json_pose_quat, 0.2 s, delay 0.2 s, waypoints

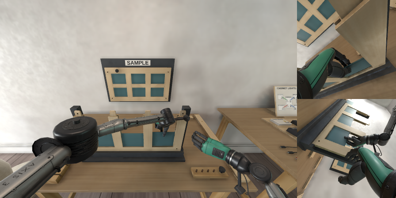R 490 -290 990, 94 -12 -31, 16 98 8, 67, tips 15 6 124, 21 88 126, 4 87 126, -13 88 122, -28 90 109. L 573 -96 954, -4 -1 -100, -100 -8 4, 2, tips 15 -37 125, 24 -53 126, 6 -55 125, -10 -43 56, -22 -42 51. Base. Head 0 24. Camera 113 0 1424, 90 0 -45, 0 -100 0
{"right": {"position": [0.490, -0.290, 0.990], "rotation": [0.587, 0.086, 0.805, -0.014], "gripper": 0.067, "thumb": [0.015, 0.006, 0.124], "index": [0.021, 0.088, 0.126], "middle": [0.004, 0.087, 0.126], "ring": [-0.013, 0.088, 0.122], "little": [-0.028, 0.090, 0.109]}, "left": {"position": [0.573, -0.096, 0.954], "rotation": [0.017, 0.734, -0.679, -0.013], "gripper": 0.002, "thumb": [0.015, -0.037, 0.125], "index": [0.024, -0.053, 0.126], "middle": [0.006, -0.055, 0.125], "ring": [-0.010, -0.043, 0.056], "little": [-0.022, -0.042, 0.051]}, "base": [0.000, 0.000, 0.000], "head": [-0.002, 0.418]}

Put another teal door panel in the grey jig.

{"right": {"position": [0.491, -0.290, 0.991], "middle": [0.004, 0.088, 0.126], "ring": [-0.013, 0.089, 0.122]}, "left": {"position": [0.574, -0.096, 0.943], "rotation": [0.016, 0.734, -0.679, -0.012], "gripper": 0.000, "thumb": [0.018, -0.049, 0.122], "index": [0.022, -0.047, 0.124], "middle": [0.006, -0.051, 0.123], "little": [-0.021, -0.041, 0.052]}}
